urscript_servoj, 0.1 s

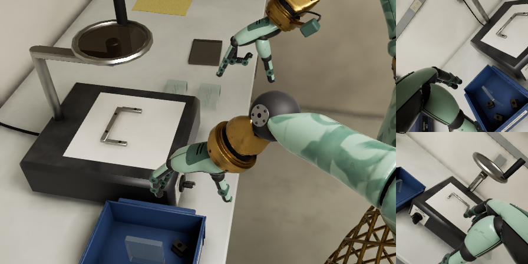R joints 154 41 55 113 -73 -61 67, 398 -115 280, 1 18 -98, 100 0 0, 61, tips 13 -11 103, 13 89 104, 5 36 63. L joints 154 34 41 102 109 55 -128, 443 160 261, 0 0 -100, -100 0 0, 81, tips 13 10 103, 18 -89 104, 3 -89 105. Torso joints 706. Camera 366 499 723, 14 -70 -70, -98 -19 -1
servoj([2.6898, 0.7208, 0.9654, 1.9683, -1.2807, -1.0604, 1.1771]) # right
rq_move(63) # right
set_thumb([0.013, -0.011, 0.103]) # right
set_index([0.013, 0.089, 0.104]) # right
set_middle([0.005, 0.036, 0.063]) # right
servoj([2.6928, 0.5906, 0.7139, 1.7802, 1.9014, 0.9595, -2.2297]) # left
rq_move(0) # left
set_thumb([0.013, 0.010, 0.103]) # left
set_index([0.018, -0.089, 0.104]) # left
set_middle([0.003, -0.089, 0.105]) # left
set_torso([0.706])

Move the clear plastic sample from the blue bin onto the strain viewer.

servoj([2.6167, 0.6240, 1.0084, 2.0000, -1.3281, -0.9320, 1.3915]) # right
set_thumb([0.013, -0.010, 0.103]) # right
servoj([2.6885, 0.5890, 0.7139, 1.7755, 1.9015, 0.9584, -2.2321]) # left
